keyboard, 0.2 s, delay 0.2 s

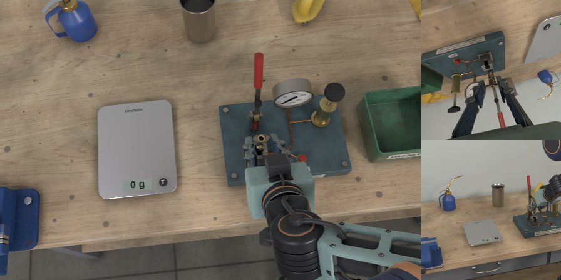R 71 739 258, -8 69 72, -99 0 -11, 32. Camera 889, -3 94 34, 100 3 0

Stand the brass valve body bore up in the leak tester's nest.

> d1 f9 w1 i1 q1 l1 x6
